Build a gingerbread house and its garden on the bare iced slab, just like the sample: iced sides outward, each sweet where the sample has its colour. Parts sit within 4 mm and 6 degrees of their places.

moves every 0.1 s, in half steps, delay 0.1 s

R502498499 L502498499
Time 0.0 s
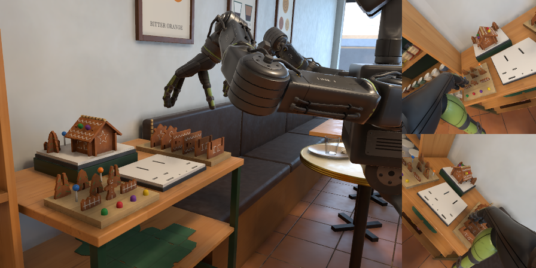C513 R536533562500600500405500531096t515488623i521606624m504606625r487607622l472604602e608515606 L492532480500600499595500470096t515512623i521394624m504394625r487393622l472396602e524512402

hold
Ri501500500r500489501l500498501
Ri502500500m501500500r500458494l502476507
Rm502500500r502436467l506446496
Rm502500500r503448447l507438468
Ri501500500r502476454l504461454
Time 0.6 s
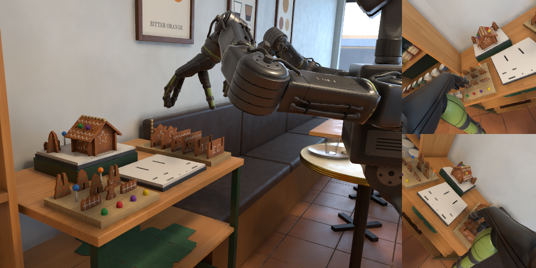C513 R536533562500600499405500531096t515488623i523605624m505606625r488552604l476565606e608515606 L492532480500600499595500470096t515512623i521394624m504394625r487393622l472396602e524512402

Rr501496475l502487462
Rr500500493l500501484
Rt500501500i500499500m500499500r500500496l501500495
Rt500512501i500485501m500488500l501500497 L508496480
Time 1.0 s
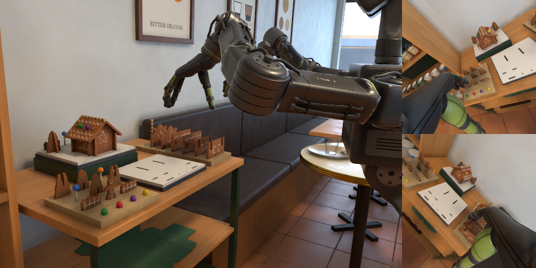C513 R536533562500600499405500531096t515488623i524605624m506606625r490540568l478539562e608515606 L492532480500600499595500470096t515512623i521394624m504394625r487393622l472396602e524512402

Ri500485501 L519494453
Rt500514501i500487500m500488500l500500499 L528494426
Rt500512500i500489500m500488500 L537492406
Rt500513500i500488500m500488500 L538490397
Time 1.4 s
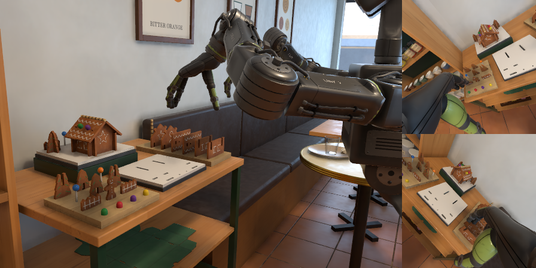C513 R536533562500600499405500531075t515502624i524589625m506593625r490540566l479539560e608515606 L497531468500600499595500470096t515512623i521394624m504394625r487393622l472396602e529513388

Rt500513500i500488500m500488500 L540492396
Rt500512500i500488500m500488500 L541492397
Rt500510500i500488500m500488500 L539492398
R502498499t500509500i500495500m500488500 L539492398
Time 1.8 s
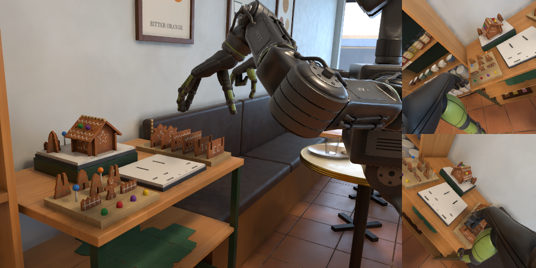C513 R536533562500600499405500531044t515517624i524574625m506578625r490540566l478539560e608515606 L505530445500600500595500470096t515512623i521394624m504394625r487393622l472396602e544516369

Rt500508500i500495500m500495500 L539490398
Rt500503500m500495500 L539490398
Rt500503500 L539490398
Rt500503499i500498499m500496499 L537490404
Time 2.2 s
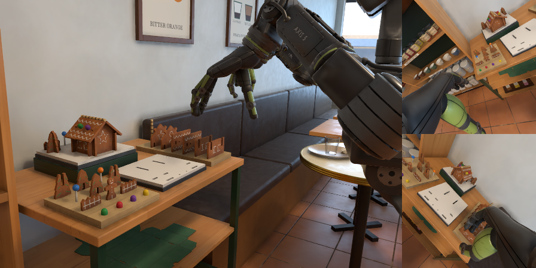C513 R536533561500600499405500531029t515525624i524568626m506569626r490540566l478539560e608515606 L514528423500600500595500470096t515512623i521394624m504394625r487393622l472396602e567518353

Rt501510498i500495499m500494498r500500498l501500498 L535492412
Rt500501500i501500500m501500500r500500501l501500500 L528494430e574510477
Ri500501501m500502501r500500501 L520494450e549512487
Rm500503501l500500501 L511496472
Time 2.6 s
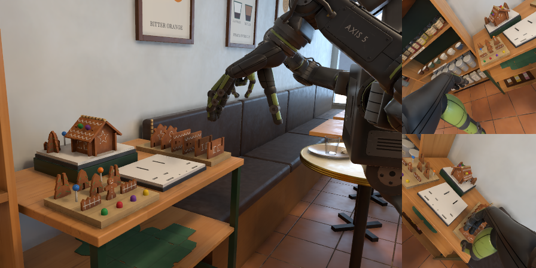C513 R536533561500600500405500531021t516530624i524565625m506565625r490540565l479539559e608515606 L521527405500600500595500469096t515512623i521394624m504394625r487393622l472396602e584520348

L505498491
hold
hold
hold
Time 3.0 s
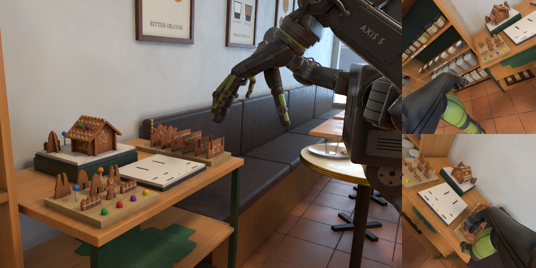C513 R536533561500600500405500531025t515527624i524567626m506567625r490540566l479539560e608515606 L522527403500600500595500469096t515512623i521394624m504394625r487393622l472396602e586521348

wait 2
R504498503 L503496501
hold
R503498501
L501498502
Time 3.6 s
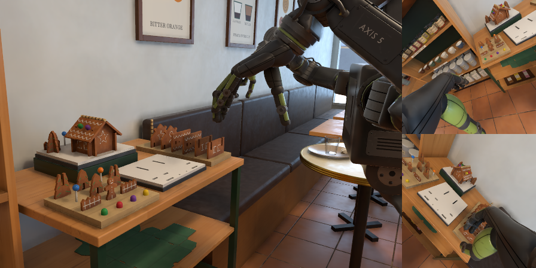C513 R537533562500600500405500531025t515527624i524567626m506567625r490540566l479539560e608515606 L522527403500600500595500470096t515512623i521394624m504394625r487393622l472396602e585521348

hold
R500496500 L501496502
R501486502e500488500 L503486501e500488500
R503470501e500472500 L503470501e502472499
R503456501e500458500 L501456502e500460500
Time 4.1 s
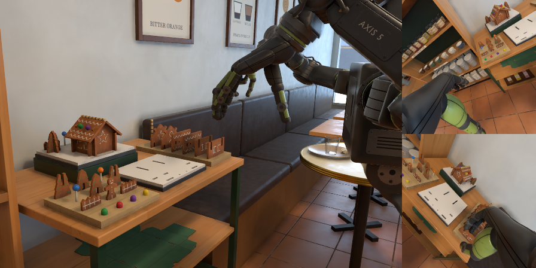C513 R536530562500600500405500531025t515527624i524567626m506567625r490540566l479539560e608512606 L522523403500600500595500470096t515512623i521394624m504394625r487393622l472396602e585518348

R501452502e500454500 L501450502e496456502
R501452502e499456498 L502450499e497456499
R503458501e497462499 L502458499e498464501
R503472501e503468501 L503474501e508466498
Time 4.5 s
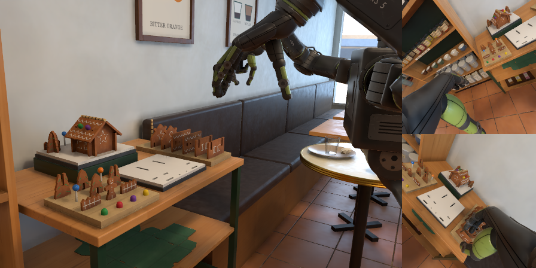C513 R536520562500600500405500531025t515527624i524567626m506567625r490540566l479539560e608502606 L522513403501600500595499470096t515512623i521394624m504394625r487393622l472396602e584509348

hold
R503500501 L503498501
hold
hold
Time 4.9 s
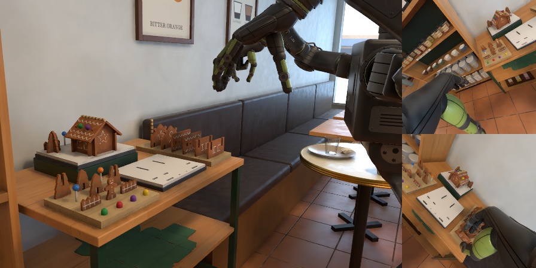C513 R536519562500600500405500531025t515527624i524567626m506567625r490540566l479539560e608500606 L522512403500600500595500470096t515512623i521394624m504394625r487393622l472396602e585506348

hold
B501500500
B507501501
B517503503
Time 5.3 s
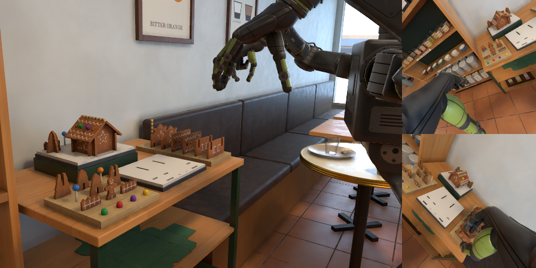C513 R536518562500600500405500531025t515527624i524567626m506567625r490540566l479539560e607500606 L521512403500600500595500470096t515512623i521394624m504394625r487393622l472396602e584506348

B527505505
B535507507
B543509508
B549510509
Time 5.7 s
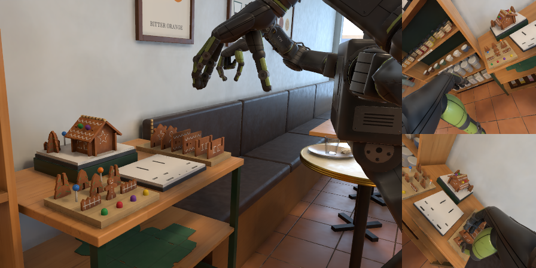C513 R519519562500600500404500529025t515527624i524567626m506567625r490540566l479539560e589500607 L508512403500600500596500472096t515512623i521394624m504394625r487393622l472396602e571506349

B553510509
B555511510
B557511510
B556511510
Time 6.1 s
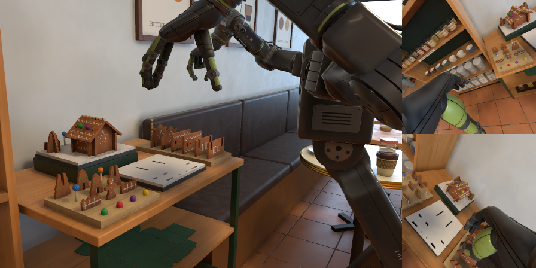C513 R492519561500600500403500526025t515527624i524567626m506567625r490540566l479539560e561500609 L485512402500600500597500474096t515512623i521394624m504394625r487393622l472396602e551506350

B554510510
B550510509
B545509508
B538507507
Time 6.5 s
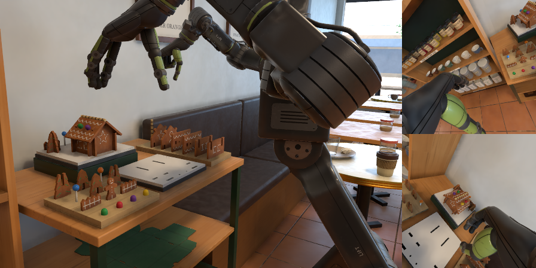C513 R466519560500600500403500523025t515527624i524567626m506567625r490540566l479539560e535500609 L463512400501600500597499477096t515512623i521394624m504394625r487393622l472396602e532506350

B530505506
B521504504
B512502502
hold
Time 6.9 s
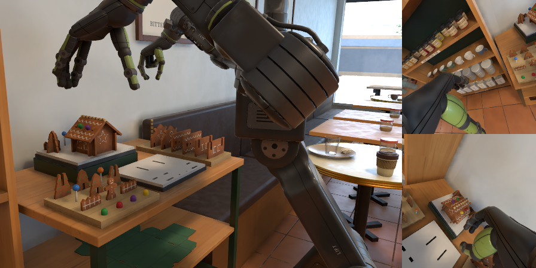C513 R455519559500600500402500522025t515527624i524567626m506567625r490540566l479539560e523500610 L454512400501600500598499478096t515512623i521394624m504394625r487393622l472396602e524506351

hold
hold
hold
hold
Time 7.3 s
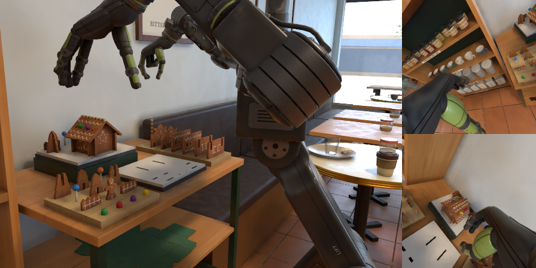C513 R456518559500600500402500522025t515527624i524567626m506567625r490540566l479539560e523500610 L456512400500600500598500478096t515512623i521394624m504394625r487393622l472396602e524506351

hold
hold
hold
hold
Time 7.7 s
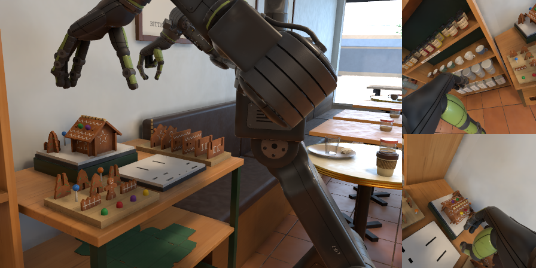C513 R455519559500600500402500522025t515527624i524567626m506567625r490540566l479539560e523500610 L455512400500600500598499478096t515512623i521394624m504394625r487393622l472396602e523506351

R497482481500502500500
R488472457499510498500
R476484427496532493500e418450447
R467504405494552487500e406424421
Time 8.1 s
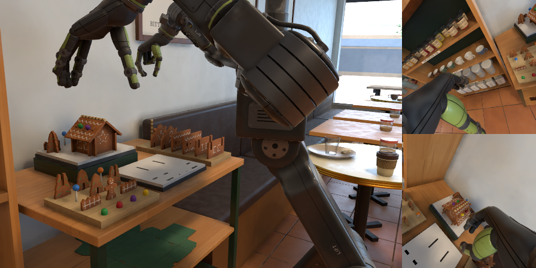C513 R452515550503600498406503533025t515527624i524567626m506567625r490540566l479539560e512494603 L455512400500600499598500478096t515512623i521394624m504394625r487393622l472396602e523506351

R466518403494564483500e413408405
R470526412494570483500e429410397
R476530423494574483500e445418393
R480532432494574483500e457430390
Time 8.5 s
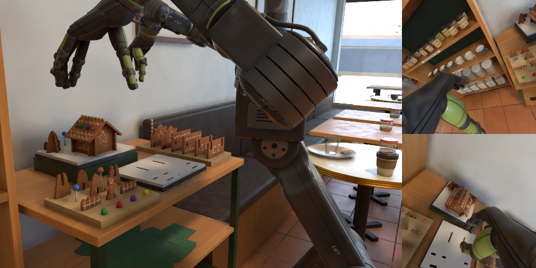C513 R445521529514598489435518574025t515527624i524567626m506567625r490540566l479539560e496475581 L455512399501600500598499478096t515512623i521394624m504394625r487393622l472396602e523506351

R481530438492572484500e466444390
R480530441492572484500e467468396
R481532443492572484500e460504408
R482534444492570484500e456532424
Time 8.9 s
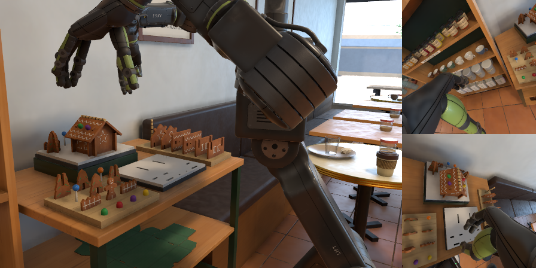C513 R440528515516595474487528595025t515527624i524567626m506567625r490540566l479539560e488468558 L455512399500600500598500478096t515512623i521394624m504394625r487393622l472396602e523506351

R483538448492570484500e458544433
R486536449492570484500e463550438
R485536447492570484500e461576448
R485538447492570484500e466590459
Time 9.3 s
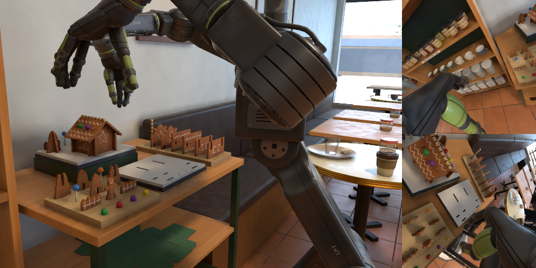C513 R436537502511591461541531586025t515527624i524567626m506567625r490540566l479539560e479481545 L455512400500600500598500478096t515512623i521394624m504394625r487393622l472396602e523506351

R487542451492570484500e474580461
R490544452492572484500
R490546452492572484500
R490550452492570484500
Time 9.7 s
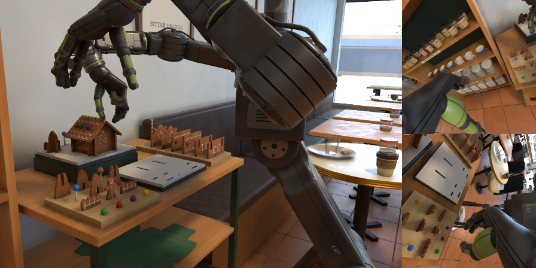C513 R432547490500588453583526549025t515527624i524567626m506567625r490540566l479539560e475496538 L455512400500600500598500478096t515512623i521394624m504394625r487393622l472396602e523506351

R490554452492570484500
R490558452492572484500
R491564453491572482500
R490572456491570482500
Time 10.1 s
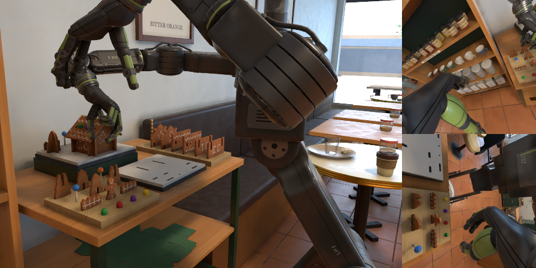C513 R429561479486586452599514496025t515527624i524567626m506567625r490540566l479539560e474507537 L455512399500600500598500478096t515512623i521394624m504394625r487393622l472396602e523506351

R490582458492570484500
R491590464493566486500e507570523
R495588476495550489500
R497580486495532494500
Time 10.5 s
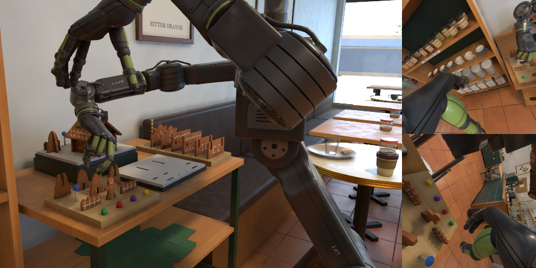C513 R426580471475587457587501451025t515527624i524567626m506567625r490540566l479539560e475522540 L455512400500600500598500478096t515512623i521394624m504394625r487393622l472396602e523506351

R500562496497516499500
R503542501
R503520501
R503506501500500500500
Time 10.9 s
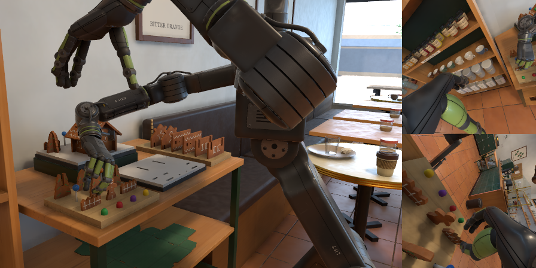C513 R425591471472587458584500445025t515527624i524567626m506567625r490540566l479539560e477528539 L455512400500600500598500478096t515512623i521394624m504394625r487393622l472396602e523506351

hold
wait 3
R502496504
hold
hold
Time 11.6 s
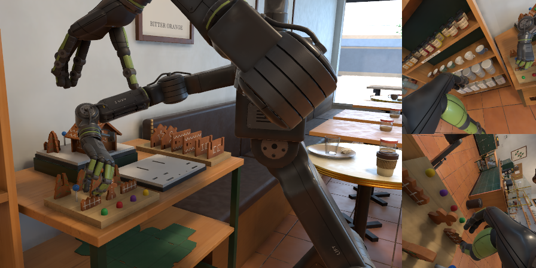C513 R425591471473587458583500445025t515527624i524567626m506567625r490540566l479539560e477528539 L455512400500600500598500478096t515512623i521394624m504394625r487393622l472396602e523506351

R503496501
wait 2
R501510502501502502500t500506500i500494500m500495500
R498524505499502503500
R498528505i500493500m500495500
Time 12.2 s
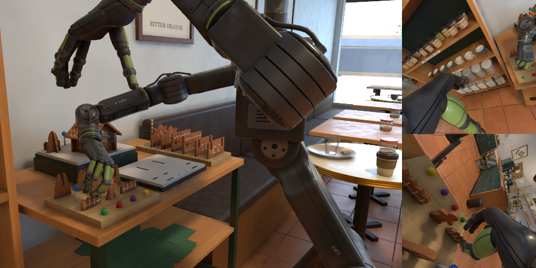C513 R425593471471586459583501444018t515530624i524563626m506564625r490540566l479539560e477529538 L455512400500600500598500478096t515512623i521394624m504394625r487393622l472396602e523506351

R501522502t500504500i500493500m500495500
R503516501t500504500i500493500m500495500
R501510502t500504500i500493499m500495500
Rt500504500i500493499m500495500
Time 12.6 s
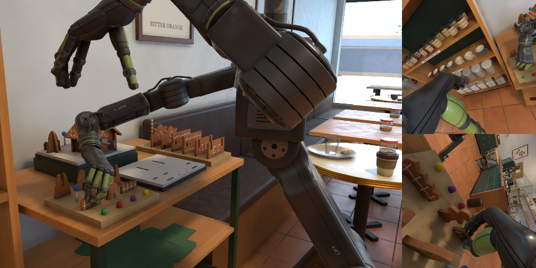C513 R424598471471586458583501444007t515535625i524556626m506558625r490540566l479539560e478532535 L455512400500600500598500478096t515512623i521394624m504394625r487393622l472396602e523506351

Rt500499500i500498499m500495500
Rt500499500m500495500
Rt500503499i499497499m500499499
Rt500510498i499495499m500500499r500500499l500500499
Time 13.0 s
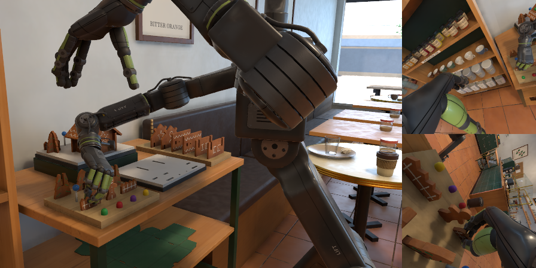C513 R424598471471586458583501444006t515533625i524555626m506554626r490540566l479539560e478532535 L455512400500600500598500478096t515512623i521394624m504394625r487393622l472396602e523506351

Rt501513496i499493498m500499498r500500497l501500497
Rt501511497m500497499
Rm500495498r500500497
R504496503r500500497l501500497
